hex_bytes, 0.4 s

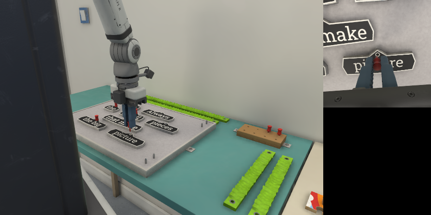R -102 312 674, 0 100 0, 77 0 -64, 12. Base. Camera 1183, 0 36 93, 100 0 0

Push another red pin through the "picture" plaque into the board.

7F180D852800800800FFF800800800
